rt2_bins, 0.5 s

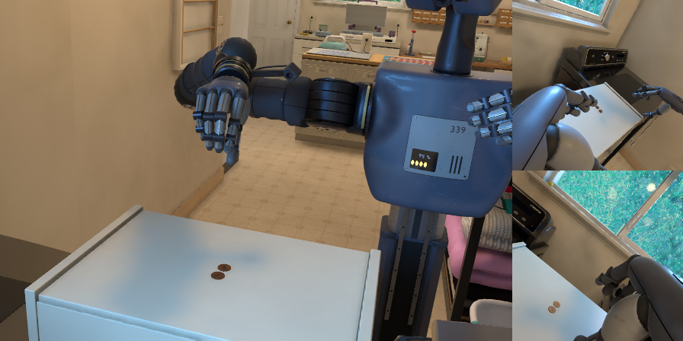R 442 -329 137, 51 11 -86, 84 17 52, 67, tips 16 5 125, 18 92 128, 4 82 124, -12 67 118, -25 50 101. L 413 27 244, -38 -80 -46, -90 44 -3, 96, tips 15 12 123, 21 -106 124, 4 -106 125, -13 -107 122, -28 -104 102. Camera 1163 -105 376, -91 -23 -33, -27 96 7

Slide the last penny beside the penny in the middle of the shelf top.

0 128 128 128 128 128 128 0 127 125 128 129 131 127 128 134 128 128 139 127 127 149 123 128 128 128 128 128 128 0 128 128 128 128 128 128 128 128 128 128 128 128 128 128 128
